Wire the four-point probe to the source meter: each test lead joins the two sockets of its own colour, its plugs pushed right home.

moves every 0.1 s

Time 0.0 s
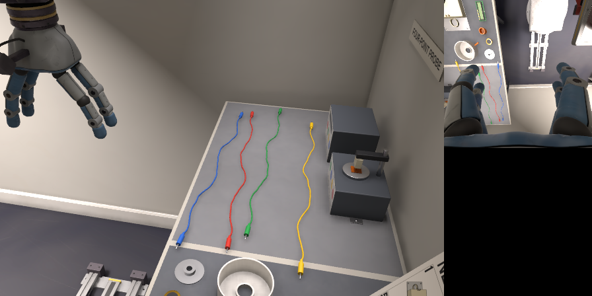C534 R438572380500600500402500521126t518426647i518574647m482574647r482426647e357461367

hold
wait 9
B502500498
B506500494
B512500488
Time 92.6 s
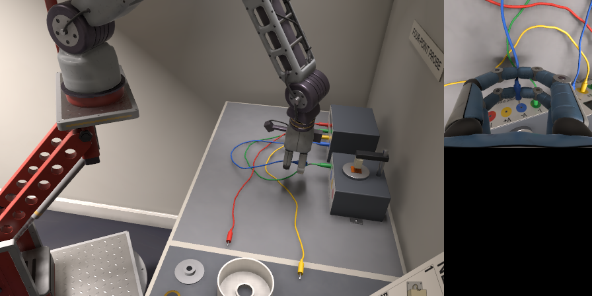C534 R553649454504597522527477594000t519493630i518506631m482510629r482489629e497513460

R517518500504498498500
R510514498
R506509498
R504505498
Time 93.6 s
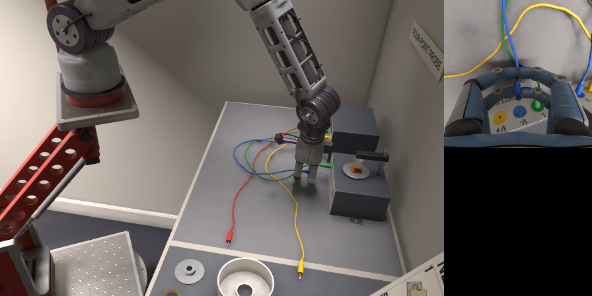C534 R559656453505596526524474593000t519493630i518506631m482510629r482489629e501521458

R507501498500500501500
R513501497501500502500
R513501497
R509500498
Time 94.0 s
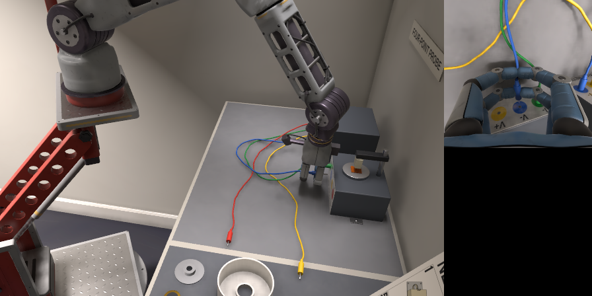C534 R563656452504596527525473593000t519493630i518506631m482510629r482489629e502525458

R508500498
R508500499
R508500499
R508500498
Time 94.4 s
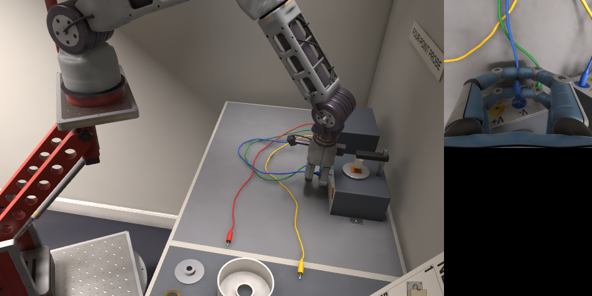C534 R566656452504596527525473593000t519493630i518506631m482510628r482489629e503527458

R509499498
R509499498
R510499497
R510499497
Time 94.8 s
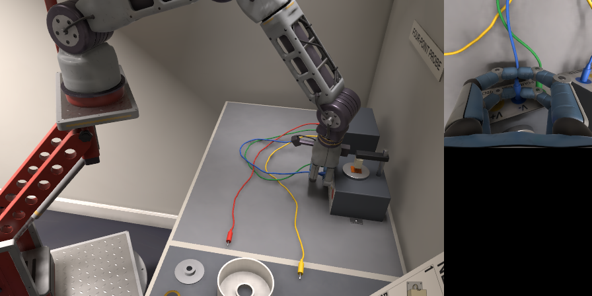C534 R569656451503596527525473593000t519493630i518506631m482510629r482489629e504529458

R507499498
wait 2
R503500499
R499500500
hold
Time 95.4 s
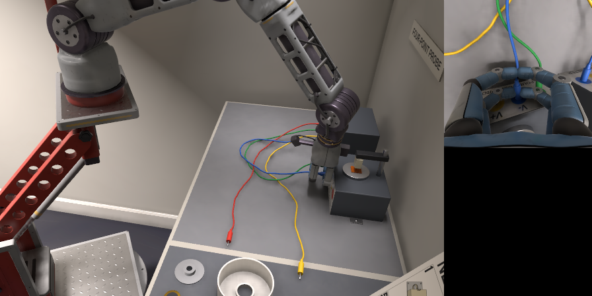C534 R568656451504596527525473593000t519493630i518506631m482510629r482489629e504528458

R499500500500500501500m500474480
hold
hold
R502500499
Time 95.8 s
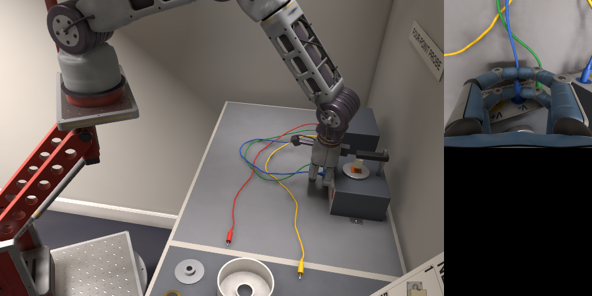C534 R568656451504596527525473593000t519493630i518506631m482510629r482489629e504529458

R504500499
R505500499
hold
hold
R503500499t500516487i500475479m500476484r500525483
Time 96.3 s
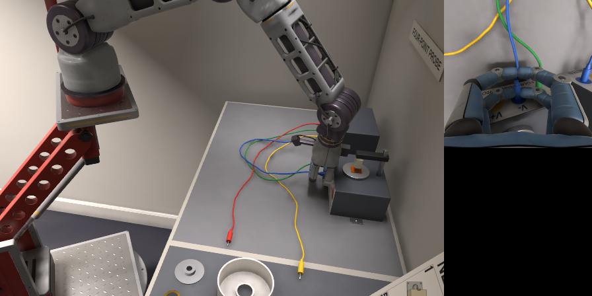C534 R569656451503596527525473593000t519493630i518506631m482510629r482489629e504529458

R501500499t500505494i500489490m500489493r500513492
Rt500491500i500507498m500505500r500497500
Rt500486501i500514500m500511502r500491501
R501500500t500486502i500516501m500512502r500490502
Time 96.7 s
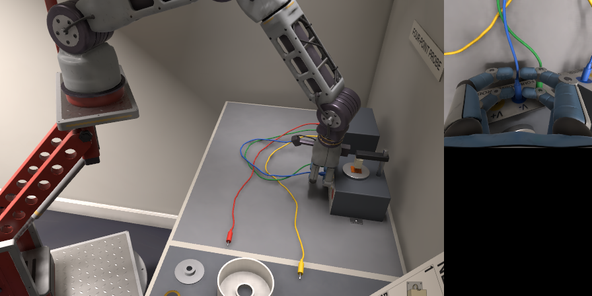C534 R569656451504596527525473593008t519486630i518511629m482514629r482486629e504529458

Rt500492501i500511502r500491502
Rt500498500i500504501m500503501r500497501
R500498499
R497488497t500501500m500499500
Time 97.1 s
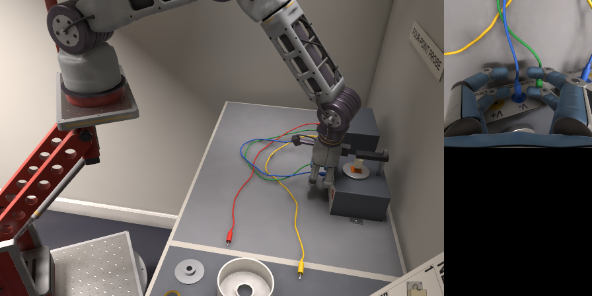C534 R569656451503596527525473593026t519479631i518521631m482522631r482479631e504529458

R494478493499502500500
R486472488497506500500
R479474484495511501500
R475480482494514501500
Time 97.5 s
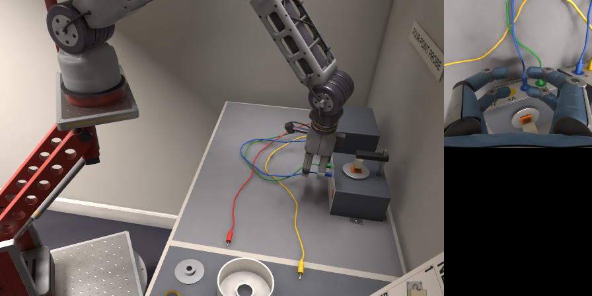C534 R562645445506598521536478591025t519479631i518521631m482521631r482479631e498517458

R476487482493516501500
R479491482494517502500
R483493481495518502500
R487496479496518503500
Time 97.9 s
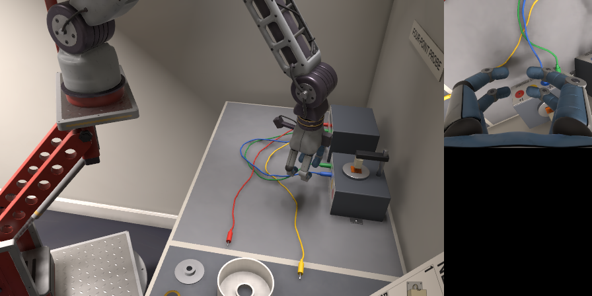C534 R554641437508599511558486580025t519479631i518521631m482521631r482479631e492509456

R490497479497518503500
R493499478497518502500
R494499478498519501500
R495500479498519502500
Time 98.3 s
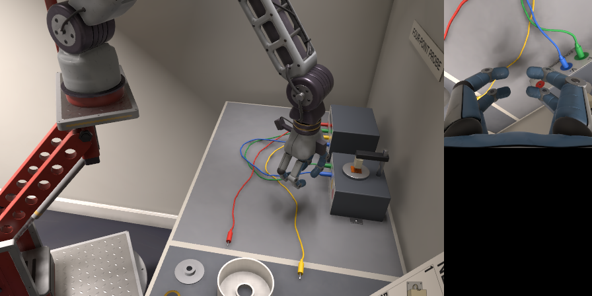C534 R551640428508599506578490562025t519479631i518521631m482521631r482479631e490508453

R496500478499518502500
R496500478499518502500
R495500478499519502500
R495500478499519502500
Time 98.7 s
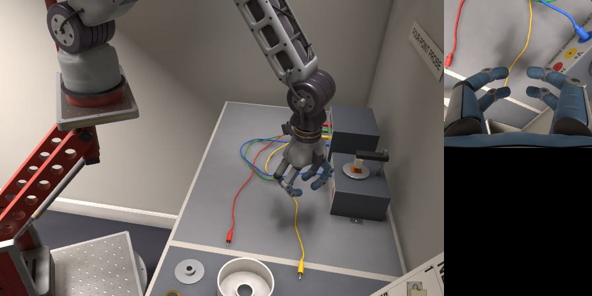C534 R549640418506600503592493538025t519479631i518521631m482521631r482479631e489509449

R495500478499518502500
R496501477499518502500
R497502475499518502500
R497503472499519502500
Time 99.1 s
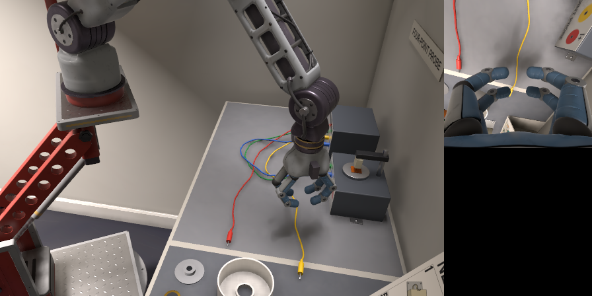C534 R547641409504600501599496515025t519479631i518521631m482521631r482479631e488512445

R497505469499519502500
R498507465500518502500
R500511462500518502500
R500517464500516501500
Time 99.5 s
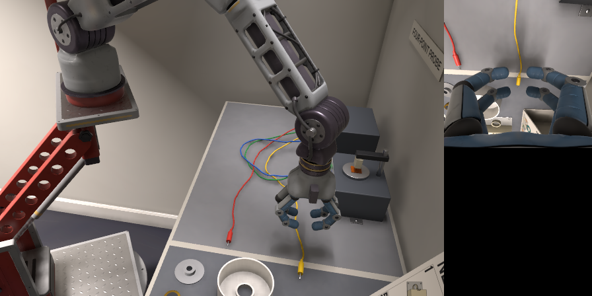C534 R547645393501600500599499485025t519479631i518521631m482521631r482479631e488520437

R500523470500513501500
R500525481500508501500
R501523490499504500500
R500516496
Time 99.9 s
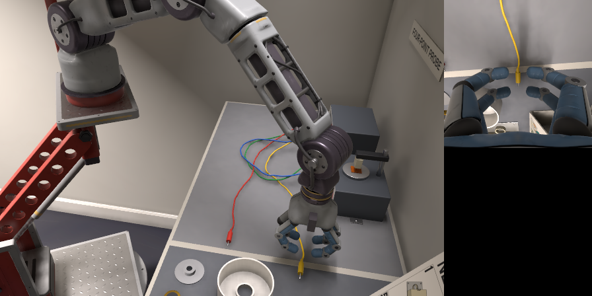C534 R547655386500600500597500475025t519479631i518521631m482521631r482479631e489531431

R500511499
R500506500500500500500
R500504501
hold
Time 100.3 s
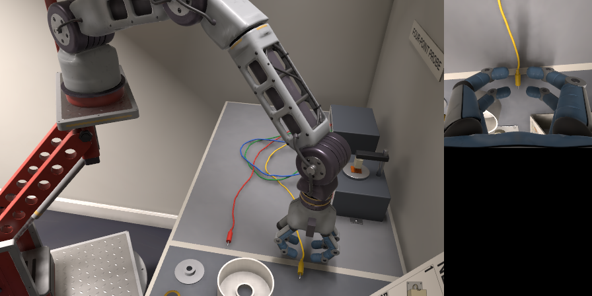C534 R547657386500600500597500474025t519479631i518521631m482521631r482479631e490533430

hold
hold
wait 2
R501510499
R501519499
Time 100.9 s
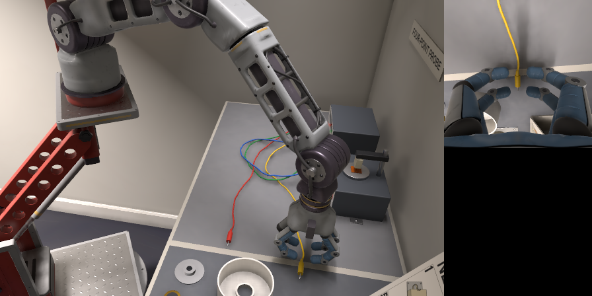C534 R547660385500600500597500475025t519479631i518521631m482521631r482479631e490534430

R500522500
R500518500
R500514500
R500510500
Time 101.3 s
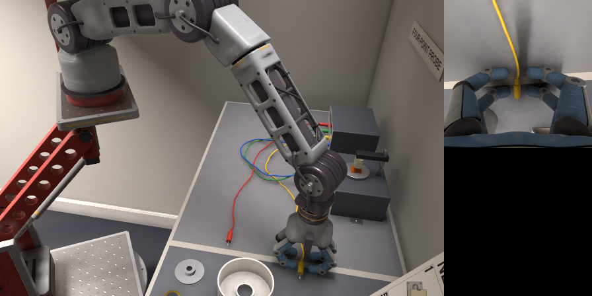C534 R547667386500600500597500475025t519479631i518521631m482521631r482479631e492541429

R500504500
R500502500
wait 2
Rt500503500i500497500m500497500r500504500
Rt500504500i500495500m500495500r500505500
Rt500504500r500505500
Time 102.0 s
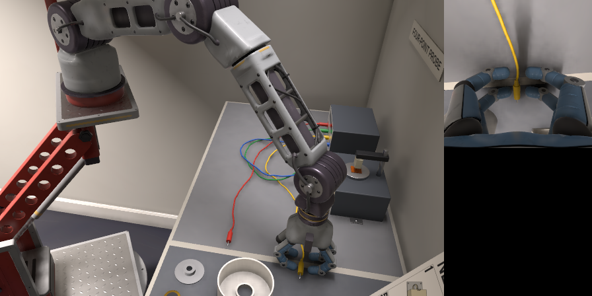C534 R547667385500600500597500475020t519482631i518518630m482519630r482482631e492541429

Rt500503500i500495500m500495500r500505500
Rt500503500i500495500m500495500r500505500
Ri500495500m500495500r500505500
Rt500503500i500495500m500495500r500505500
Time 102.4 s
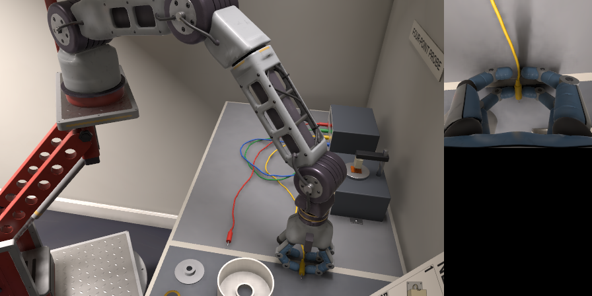C534 R547667385500600500597500475011t519485630i518512630m482513630r482487630e492541429

Rt500504500i500495500m500501500r500499500
Ri500495500m500501500r500499500
Rt500504500i500495500
Rt500504500i500495500
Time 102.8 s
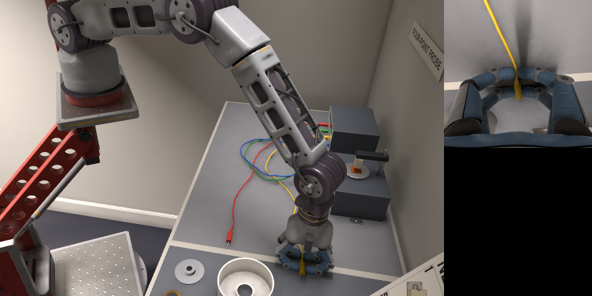C534 R547667385500600500597500475001t519489630i518507630m482513630r482487630e492541429

Rt500504500i500495500
Rt500504500i500495500
Rt500500499i500499500r500501500
Rt500507495i500488492m500488494r500512494
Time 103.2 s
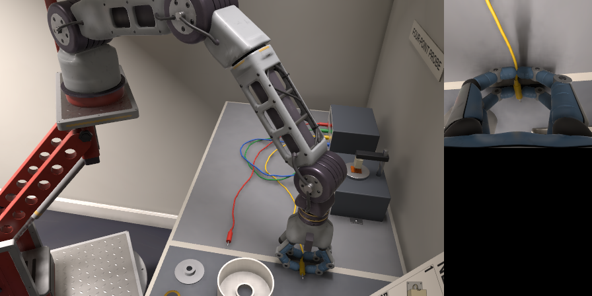C534 R547667385500600500597500475000t519491631i518506632m482513630r482487631e492541429

Rt500515489i500478482m500478485r500523485
Rt499520485i500472475m500472479r500528478
hold
Rt500518486
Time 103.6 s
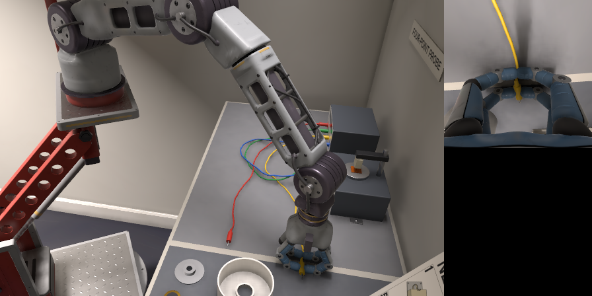C534 R547667385500600500597500474000t518494629i518504629m482510629r482490629e492541429

Ri500473478
Ri500473477r500527480
hold
Ri500472476
R500498500
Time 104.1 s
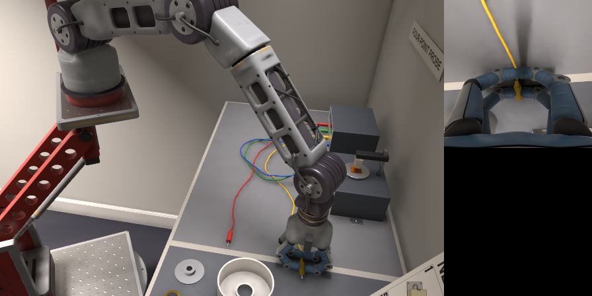C534 R547667385500600500597500475000t518494630i518505630m482510629r482490629e492541429

R500489501
R500479502500498500500t500518485
R499471505500493500500
R498469509500488500500
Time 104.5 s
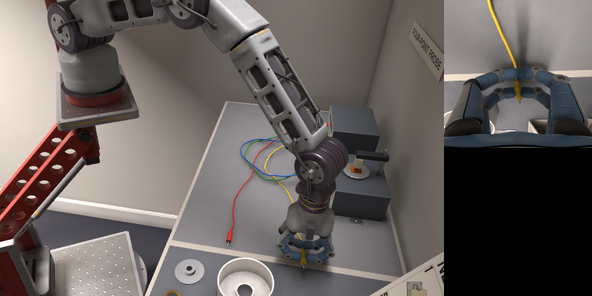C534 R546658387500600500598500481000t518493630i518505630m482510629r482490629e491535430

R498472512500484500500
R498476514500482500500
R498479515500481500500
R498479516500481500500
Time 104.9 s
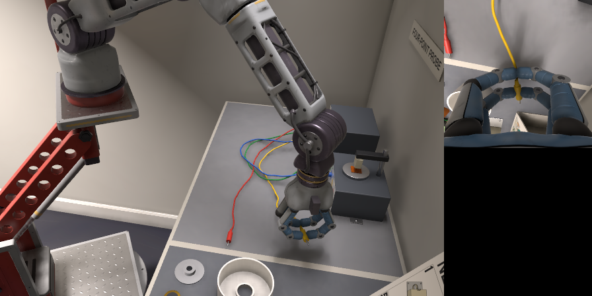C534 R545648393501600500600499508000t518493630i518505630m482510629r482490629e489523435

R499483518501481500500
R499486519501481499500
R500490521501482499500
R501492523501482498500
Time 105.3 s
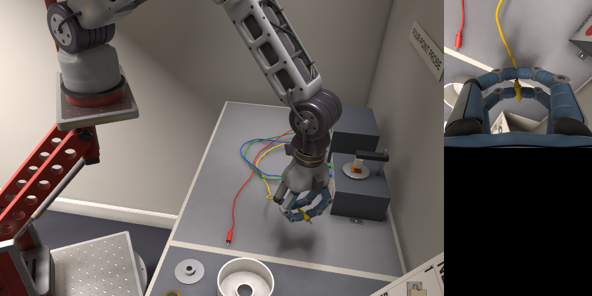C534 R545642402502600501594498534000t518493630i518505630m482510629r482490629e487516440

R502497526502481498500
R503500527502481497500
R503503528502482497500
R503503529503482497500
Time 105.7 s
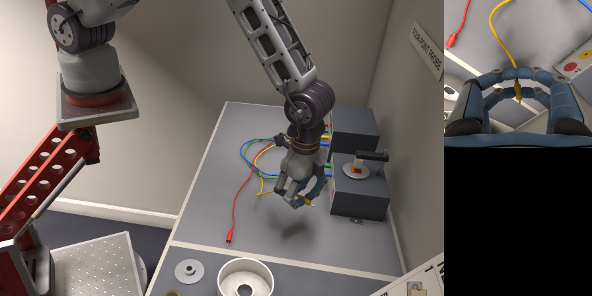C534 R546642413505600504581493558000t518493630i518505630m482510629r482490629e488512445

R503504529503481497500
R504504529503481497500
R504503530504482497500
R504503529504482498500
